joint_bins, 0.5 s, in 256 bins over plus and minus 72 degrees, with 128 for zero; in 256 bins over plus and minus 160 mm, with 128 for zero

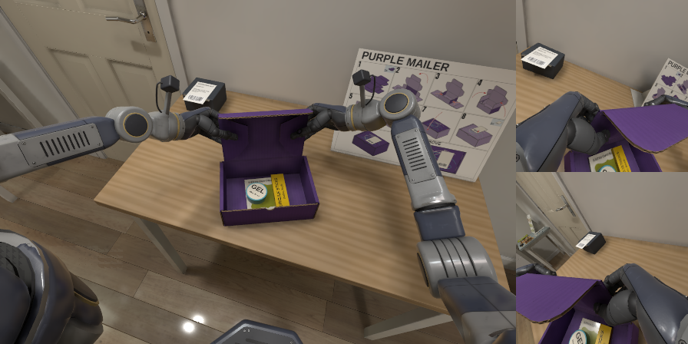R joints 13 53 -34 60 77 -74 20, 588 26 942, -42 75 -52, 91 38 -18, 2, tips 14 38 124, 22 55 125, 4 55 123, -12 55 120, -27 54 109. L joints 69 88 -106 99 111 -18 50, 542 171 950, 9 -85 -52, -96 -21 19, 3, tips 15 -39 123, 21 -56 125, 4 -57 125, -12 -59 120, -28 -56 109. Torso joints 530. Base. Head 12 52. Camera 107 17 1385, 60 13 -79, 21 -98 0

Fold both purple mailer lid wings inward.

132 122 127 140 116 137 145 0 128 125 129 128 131 129 128 129 128 128 129 128 128 128 128 114 110 150 99 142 95 92 0 127 134 132 128 125 130 128 127 128 128 128 128 129 127 128 128 128 128 128 128 128
